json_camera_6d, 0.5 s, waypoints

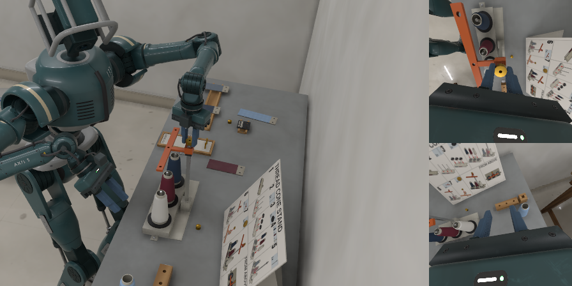R -256 159 1391, 62 73 29, -29 56 -78, 40. L -78 -7 1633, -8 80 60, 88 33 -33, 24. Base. Camera 1283, 9 -79 -60
{"right": {"position": [-0.256, 0.159, 1.391], "rotation": [0.730, -0.394, -0.558, -0.293, 0.558, -0.777], "gripper": 0.040}, "left": {"position": [-0.078, -0.007, 1.633], "rotation": [0.461, -0.499, 0.734, 0.884, 0.333, -0.328], "gripper": 0.024}, "base": [0.000, 0.000, 0.000]}

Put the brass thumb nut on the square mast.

{"right": {"position": [-0.256, 0.158, 1.391], "rotation": [0.730, -0.395, -0.558, -0.292, 0.558, -0.777], "gripper": 0.040}, "left": {"position": [-0.079, -0.003, 1.636], "rotation": [0.628, -0.427, 0.651, 0.775, 0.423, -0.470], "gripper": 0.000}, "base": [0.000, 0.000, 0.000]}
